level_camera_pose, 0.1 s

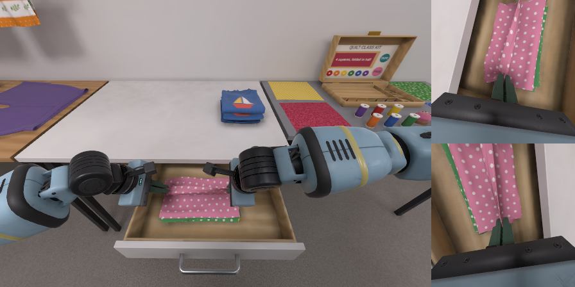R 46 431 275, -17 91 38, 0 -39 92, 2. L -159 443 282, 46 82 34, -1 39 -92, 2. Base. Head 0 42. Camera 1200, 0 67 74, 100 0 0
R511608319483591538500461592002 L460611321546582534499539408002 B500500500 E500500

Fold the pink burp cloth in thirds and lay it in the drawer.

R511610316483589543500457590000 L460613317545581538499543410000
